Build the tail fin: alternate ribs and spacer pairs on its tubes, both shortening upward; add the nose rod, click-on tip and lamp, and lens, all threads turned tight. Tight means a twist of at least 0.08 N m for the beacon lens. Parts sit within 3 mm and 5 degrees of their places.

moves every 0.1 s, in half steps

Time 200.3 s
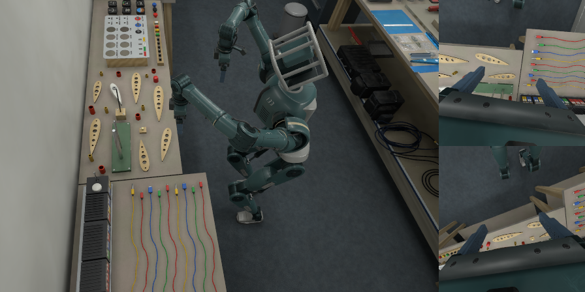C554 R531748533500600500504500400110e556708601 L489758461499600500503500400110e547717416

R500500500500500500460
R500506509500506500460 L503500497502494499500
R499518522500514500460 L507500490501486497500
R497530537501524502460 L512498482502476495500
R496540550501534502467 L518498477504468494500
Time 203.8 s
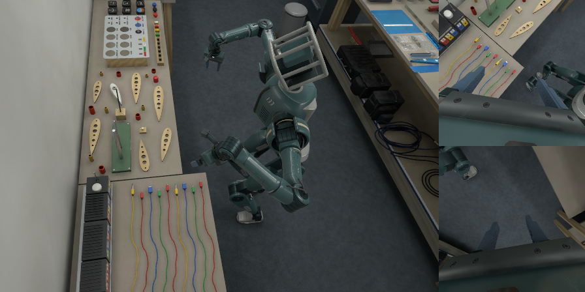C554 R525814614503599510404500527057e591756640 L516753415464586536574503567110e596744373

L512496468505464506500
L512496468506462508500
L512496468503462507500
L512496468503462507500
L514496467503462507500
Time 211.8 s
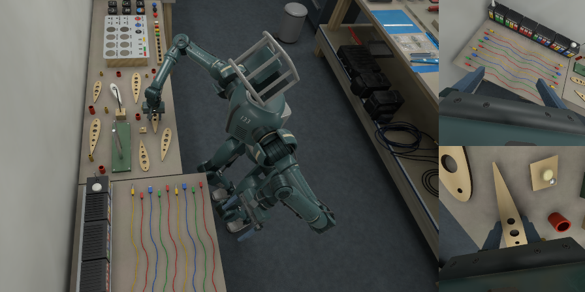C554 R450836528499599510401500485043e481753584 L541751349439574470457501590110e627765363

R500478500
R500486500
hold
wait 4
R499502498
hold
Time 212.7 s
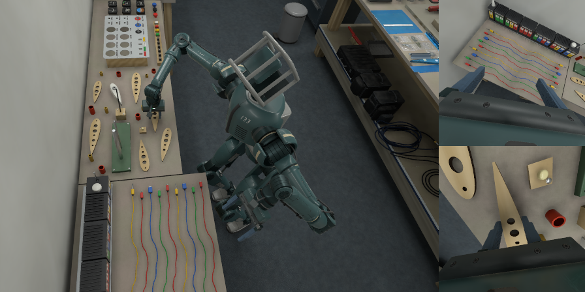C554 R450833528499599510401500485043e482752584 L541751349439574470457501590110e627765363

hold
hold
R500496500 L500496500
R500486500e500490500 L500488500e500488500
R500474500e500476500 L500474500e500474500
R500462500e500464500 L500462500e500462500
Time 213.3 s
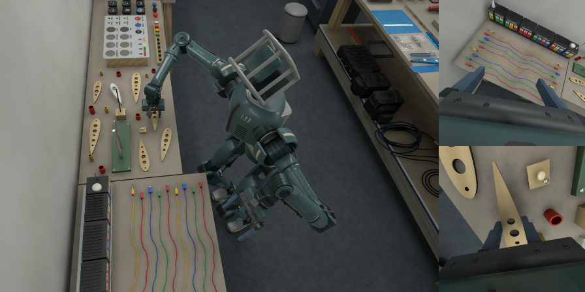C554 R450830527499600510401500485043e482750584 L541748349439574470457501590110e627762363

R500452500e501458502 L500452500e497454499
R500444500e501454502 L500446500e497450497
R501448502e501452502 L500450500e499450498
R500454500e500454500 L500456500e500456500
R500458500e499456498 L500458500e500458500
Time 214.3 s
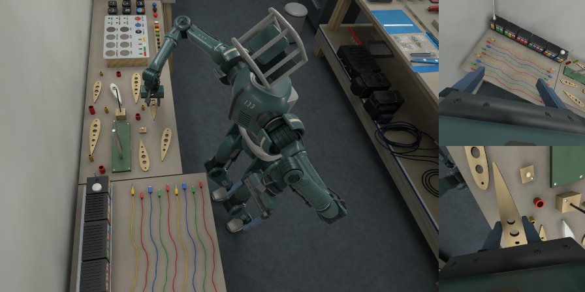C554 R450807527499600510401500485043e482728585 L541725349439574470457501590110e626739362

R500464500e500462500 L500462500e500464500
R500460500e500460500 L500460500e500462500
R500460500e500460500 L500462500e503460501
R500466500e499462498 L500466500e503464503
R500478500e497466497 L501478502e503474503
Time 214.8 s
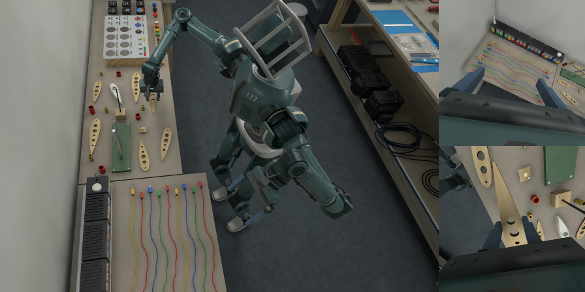C554 R450797527499599510401500485043e482718585 L541715349439574470457501590110e626729363

hold
R500498500
hold
hold
hold
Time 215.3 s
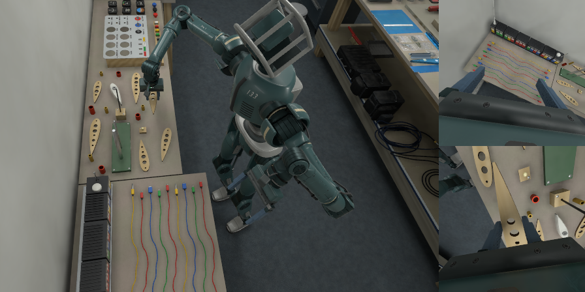C554 R450796527499599510401500485043e482715584 L541714349439574470457501590110e627728363

R497494497500508500500
R492492493500518500500
R488488488500528500500
R485486485500534500500
R484484483500538500500
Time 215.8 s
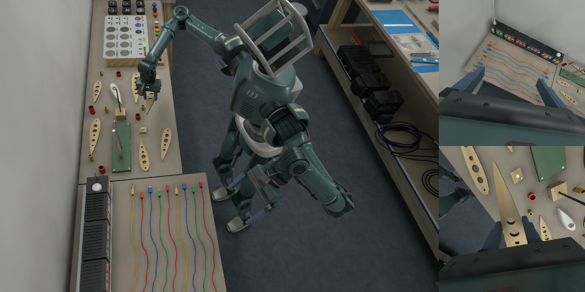C554 R447794525501600510400500507043e480715582 L541714349439574470457501590110e627727363

R486486484500538500500
R485486485500536500500
R485484485500536500500
R484484483500538500500
R484486483501538502500
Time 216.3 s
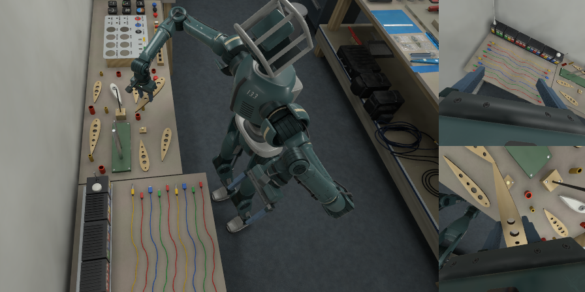C554 R443790520504600509409500541043e477714577 L541713349439574470457501590110e627727363

R484486483500538500500e489488481
R485486485500538500500
R484484483500538500500
R486484482500538500500
R484484483500536500500
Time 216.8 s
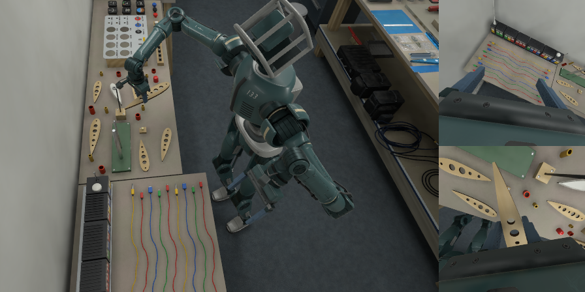C554 R438786516507600507429500571043e474712573 L541713349439574470457501590110e627727363

R484486483500536500500
R484486483500536500500
R485486485500538500500
R485484485500538500500
R484484483500538500500
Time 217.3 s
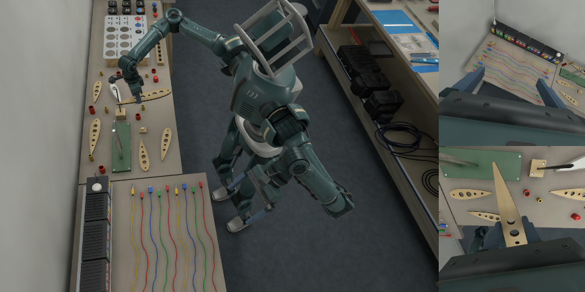C554 R434782512509599504458500591043e472711568 L541713349439574470457501590110e627727363

R484486483500538500500
R484486483500538500500
R484486483500538500500e494486481
R484484483500536500500e494488481
R484484483500536500500e494492483
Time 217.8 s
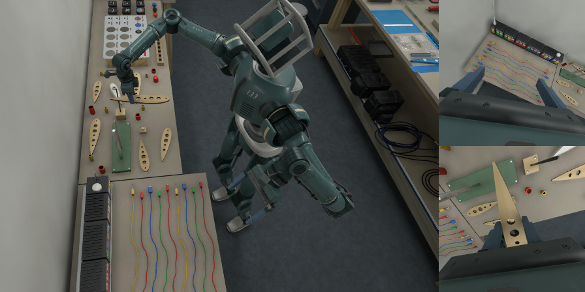C554 R430778507510599501491500600043e470708564 L541714349439574470457501590110e627727363

R484484483500538500500
R483484481500538500500
R483484481500538500500
R484486483500538500500
R482486484500538500500
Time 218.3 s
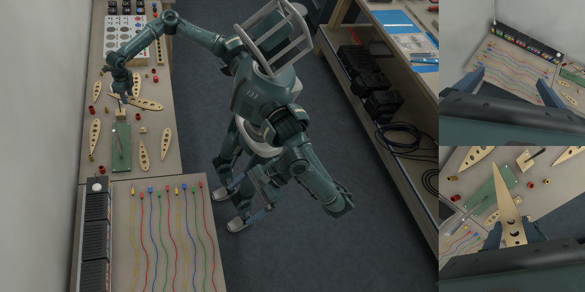C554 R425774503510599498526500596043e469707559 L541713349439574470457501590110e627728363

R482486484498536501500
R484488483500538500500
R485492485500538500500
R484496483500536500500
R484500483500538500500
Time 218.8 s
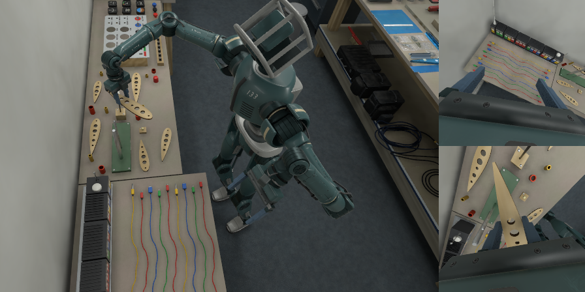C554 R421772498508599494558500582043e468706555 L541713349439574470457501590110e627728363

R485504485500538500500
R485506487500536500500
R485508485500538500500
R484508483500538500500
R485508485500538500500
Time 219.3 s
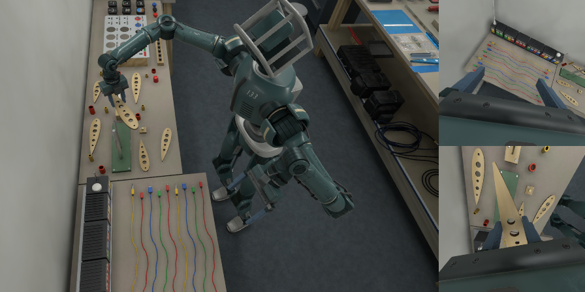C554 R416774494506600492582500557043e466707550 L541713349439574470457501590110e627727363

R484508488498538501500
R483508486498538501500
R485508485500536500500e496496477
R485506485500534500500
R488504488500528500500
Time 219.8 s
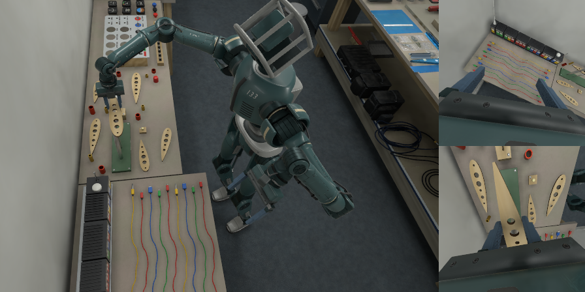C554 R412776491503599490597500526043e465707545 L541713349439574470457501590110e627727363

R492504493500520500500
R496502495500512500500 L500500500
hold
hold
hold
R501508502
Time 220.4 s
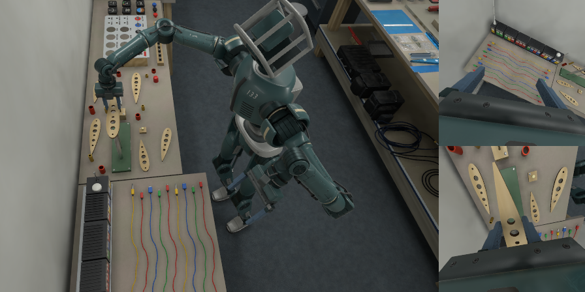C554 R411776490502600490598500519043e465708543 L541714349439574470457501590110e627728363

R503514501
R503518501
R500518500
R500516500
R500514500
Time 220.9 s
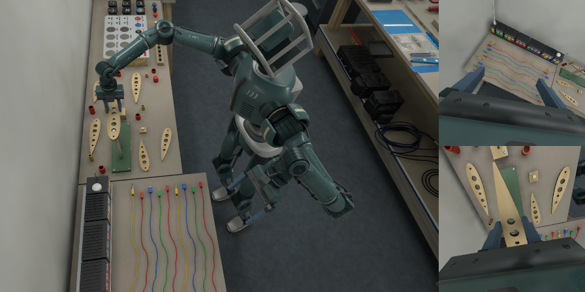C554 R412781490502600490598500519043e465710543 L541714349439574470457501590110e627728363

R500514500
R500514500
R500510500502500499500
hold
hold
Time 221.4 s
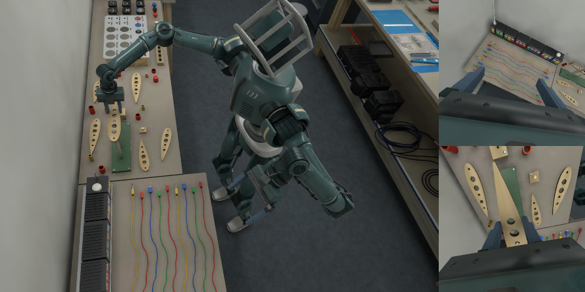C554 R412784490502600491598499519043e465711543 L541714349439574470457501590110e627728363

hold
R500502500 L500502500
R500508500e501508502 L500510500e500508500
R500520500e501520502 L500522500e500520500
R500532500e501532502 L500532500e500532500
R500542500e500538500 L500540500e503538501
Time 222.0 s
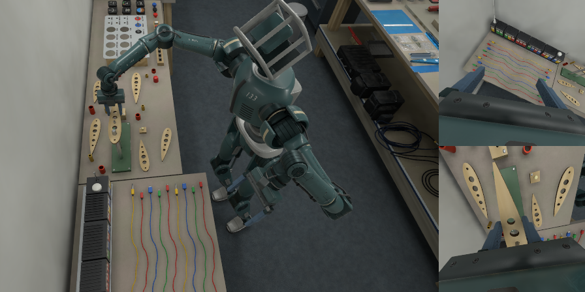C554 R412788490502600491598499519043e464715543 L541718349439574470457501590110e627732363

R500550500e500544500 L500550500e506546504
R500544500e500540500 L500544500e503540501
R500538500e501538502 L500540500e500540500
R500536500e501536502 L500538500e500538500
R500532500e501532502 L500532500e499532498
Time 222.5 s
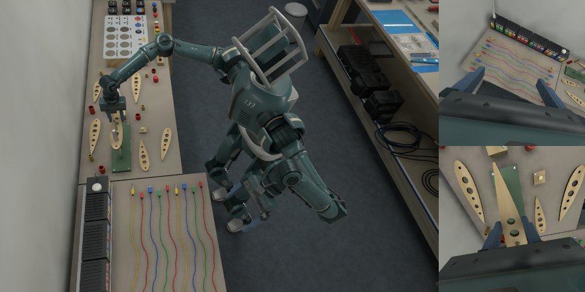C554 R412800490502600491598499519043e464726543 L541730348439574470457501590110e628743363

R500534500e501534502 L500534500e499534498
R500538500e501538502 L500538500e500538500
R500534500e501534502 L500534500e500534500
R500530500e501530502 L500530500e501532497
R500536500e501536502 L501536502e501538497
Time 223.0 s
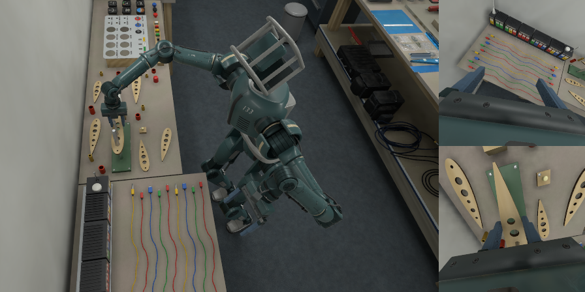C554 R412809490502600491598499519043e464735543 L541739349439574470457501590110e628752363

R500542500e500540500 L500542500e500542500
R500536500e501536502 L500536500e500536500
R500532500e501532502 L500532500e502532499
R500534500e501534502 L500534500e501536497
R500538500e501538502 L500538500e499538498
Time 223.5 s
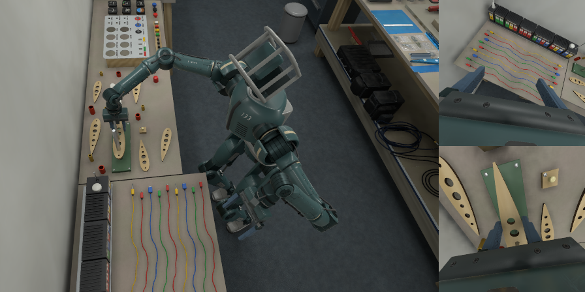C554 R412819490502600491598499519043e464745542 L541749349439574470457501590110e628762363

R500540500e501540502 L500540500e500540500
R500534500e501536502 L500536500e500536500
R500534500e501534502 L500536500e500536500
R500532500e501532502 L500534500e500534500
R500532500e501530502 L500530500e501532497
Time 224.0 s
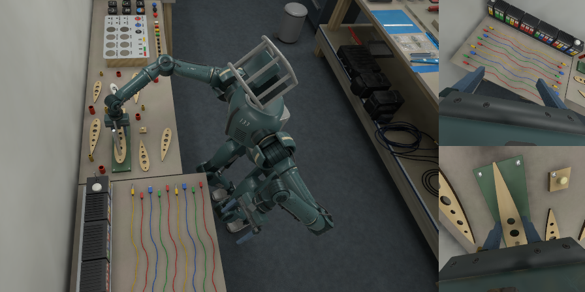C554 R412828490502600491598499519043e464755543 L541758349439574470457501590110e627772363

R500532500e501534502 L500530500e499532498
R500528500e501532502 L500528500e497532497
R500518500e501524502 L500520500e497524497
hold
R500502500
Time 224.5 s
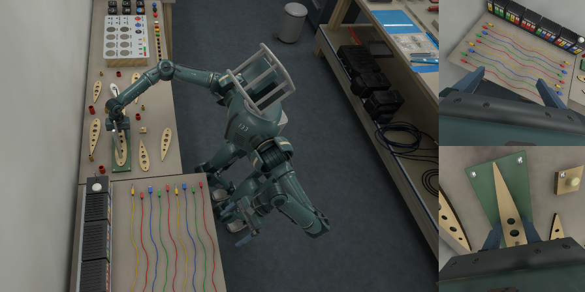C554 R412834490502600491598499519043e465762543 L541764349439574470457501590110e627778363

hold
hold
hold
R500500500500500500514
hold
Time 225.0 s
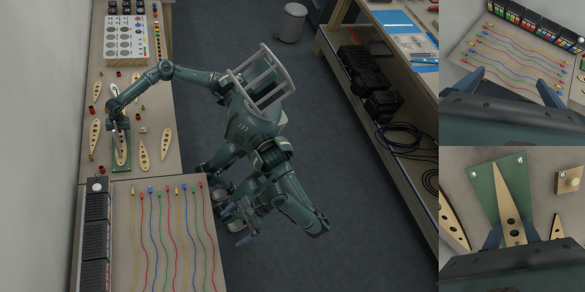C554 R412834490502600491598499519047e464762543 L541764349439574470457501590110e627778363

hold
hold
R500498500501500502485
R497478503501498502500
R492460510505496502500
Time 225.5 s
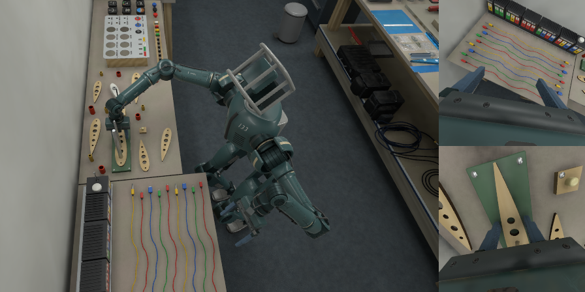C554 R411832490502600492598500519046e465761543 L541764349439574470457501590110e627778363

R478466523515490504500
R464484536524482509500
R456496544529478511500
R457496546529478511500
R455496546530478513500
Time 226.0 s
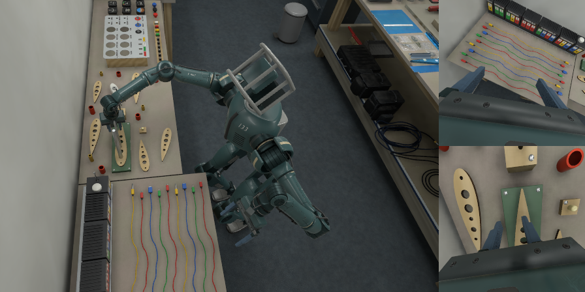C554 R402827499494599511594502534042e464759537 L541764349439574470457501590110e627778363

R454496545530480513500
R454496545530480513500
R454494545528478514500e499512487
R452494545526478515500e499512494
R452494545527478516500e497512497
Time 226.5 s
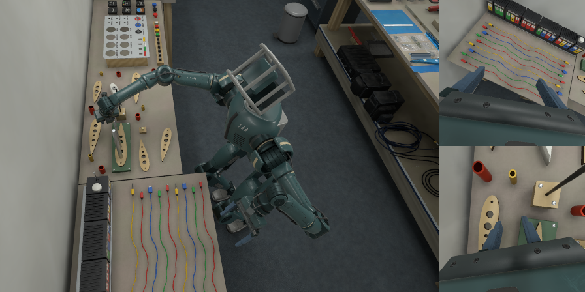C554 R390826512478592534585501552042e464761532 L541764349439574470457501590110e627778363

R453494541526478519500e497514508
R453494541524478520500e498512516
R453492541522480521500e497514519
R453492541523480522500
R453494541523478522500e500510524
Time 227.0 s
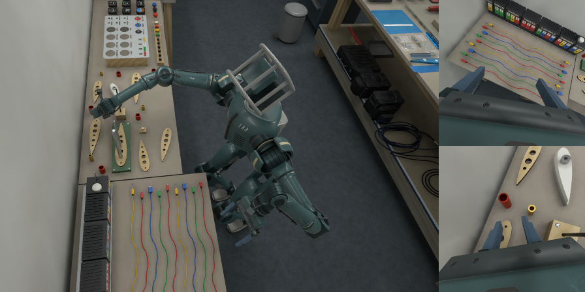C554 R377824523455576547573502568042e464764535 L541764349439574470457501590110e627778363

R452492539521478523500e498514525
R452492539521480521500e502516523
R455492536521480521500e501516522
R465492529516484517500e498514516
R474494520512488512500
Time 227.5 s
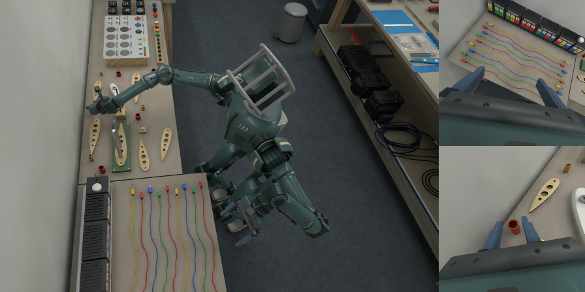C554 R366822532434557549559500581042e464768541 L541764349439574470457501590110e627778363

R487498510507494506500
hold
R500500500
hold
R500502500
R500518500501500502500
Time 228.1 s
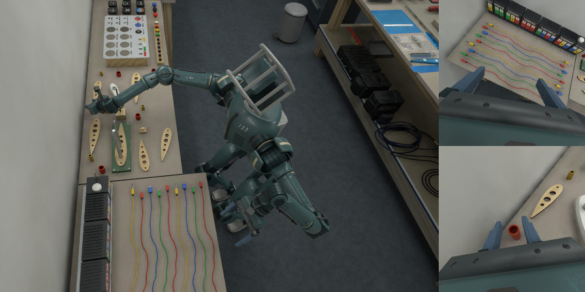C554 R364822534431553549557499582042e464769541 L541764349439574470457501590110e627778363

R499534498
R499538498
R500530500
R500522500
R500518500500498500500
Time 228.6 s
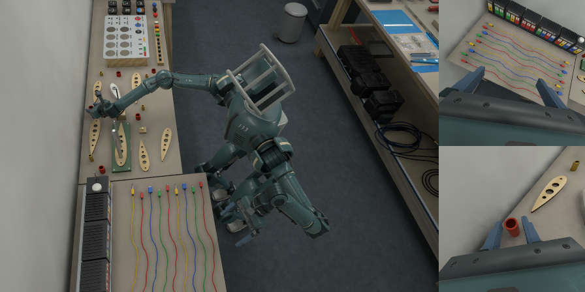C554 R364830534430553549557499582042e464774539 L541764349439574470457501590110e627778363

hold
R500504500
hold
R500500500500500500476
R500500500
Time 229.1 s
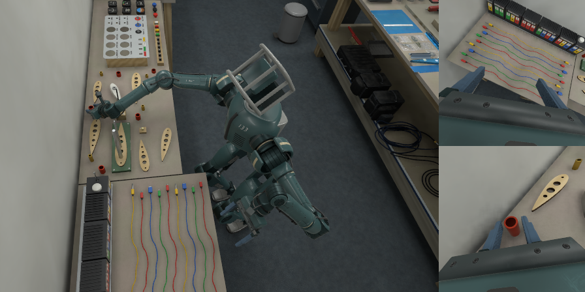C554 R364831534430553548556499583036e464774539 L541764349439574470457501590110e627778363

hold
hold
hold
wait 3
R503480497
R508456490500494500500
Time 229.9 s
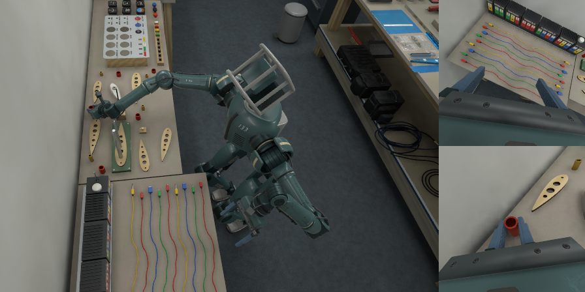C554 R364830533430553548556499583026e464773539 L541764349439574470457501590110e627778363

R519434469500484500500
R534428450500472500500
R543424435500466500500
R546424431500464500500
R545424429500462500500
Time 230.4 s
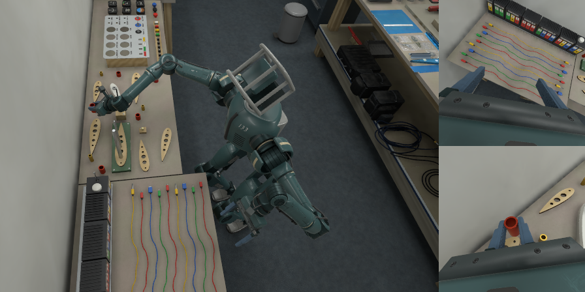C554 R373811520420553530535499594026e467759553 L541764349439574470457501590110e627778363

R545426429500462500500e521452537
R545426429500464500500
R547426429502464499500
R548426430502462499500
R549424430500462500500
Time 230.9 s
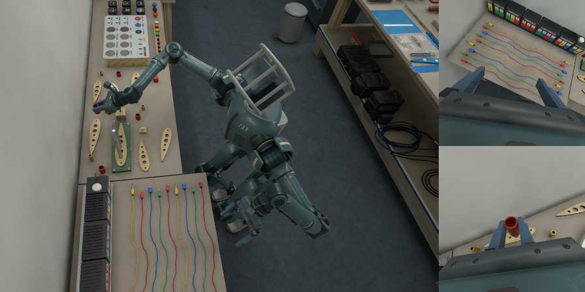C554 R385791501415553501501499600026e472748561 L541764349439574470457501590110e627778363

R549424428500464500500
R549426428500464500500e517468508
R550432427500462500500e515470504
R553442428500462500500e512476501
R554458425499462498500e505484498
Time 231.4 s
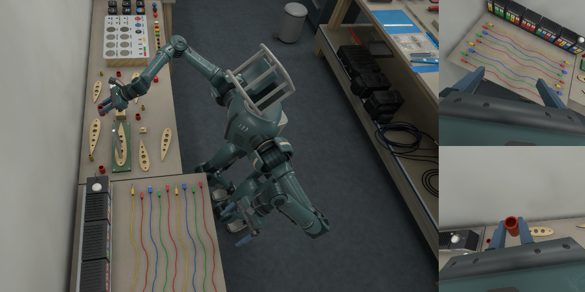C554 R399773482419553472467498594026e476741564 L541764349439574470457501590110e627778363

R555470423499462498500e502488495
R557486422500464500500e500490489
R558498424498464501500
R549504438498470501500
R534508458500480500500
